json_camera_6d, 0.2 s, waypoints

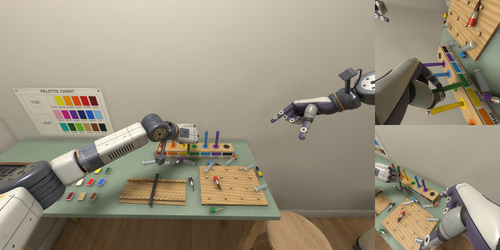R 336 7 535, -56 80 22, -30 -45 84, 72, tips 15 -12 123, 15 106 124, 6 44 74, -10 40 66, -21 39 60. L 7 72 686, 4 25 97, -100 0 4, 0, tips 15 -36 124, 16 -57 126, 7 -45 63, -10 -42 56, -22 -41 51. Base. Camera 559, 0 -84 -55
{"right": {"position": [0.336, 0.007, 0.535], "rotation": [-0.771, -0.410, -0.488, -0.298, -0.445, 0.845], "gripper": 0.072, "thumb": [0.015, -0.012, 0.123], "index": [0.015, 0.106, 0.124], "middle": [0.006, 0.044, 0.074], "ring": [-0.010, 0.040, 0.066], "little": [-0.021, 0.039, 0.060]}, "left": {"position": [0.007, 0.072, 0.686], "rotation": [-0.013, 0.968, -0.249, -0.999, -0.004, 0.039], "gripper": 0.000, "thumb": [0.015, -0.036, 0.124], "index": [0.016, -0.057, 0.126], "middle": [0.007, -0.045, 0.063], "ring": [-0.010, -0.042, 0.056], "little": [-0.022, -0.041, 0.051]}, "base": [0.000, 0.000, 0.000]}

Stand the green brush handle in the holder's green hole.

{"right": {"position": [0.337, 0.007, 0.535], "rotation": [-0.770, -0.411, -0.488, -0.297, -0.445, 0.844], "gripper": 0.072, "thumb": [0.015, -0.012, 0.123], "index": [0.015, 0.106, 0.124], "middle": [0.006, 0.043, 0.075], "ring": [-0.010, 0.040, 0.066], "little": [-0.021, 0.039, 0.060]}, "left": {"position": [0.027, 0.056, 0.709], "rotation": [-0.008, 0.997, -0.078, -1.000, -0.006, 0.020], "gripper": 0.000, "thumb": [0.017, -0.048, 0.120], "index": [0.018, -0.046, 0.122], "middle": [0.007, -0.045, 0.063], "ring": [-0.010, -0.042, 0.057], "little": [-0.022, -0.041, 0.051]}, "base": [0.000, 0.000, 0.000]}
